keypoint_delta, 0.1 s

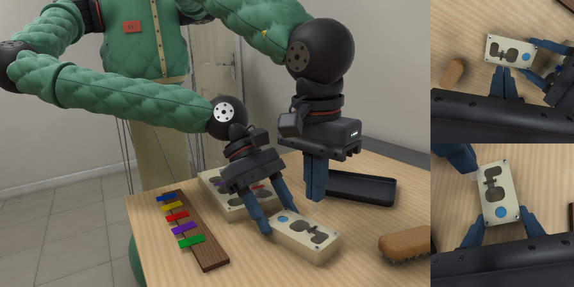R 83 304 444, 37 79 -49, -80 0 -60, 60. L 135 236 407, 0 100 0, -60 0 80, 1. Camera 328, -3 33 94, 100 10 0

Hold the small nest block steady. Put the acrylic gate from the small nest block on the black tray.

R500501500495499496505499504 L515494516503500500497501507
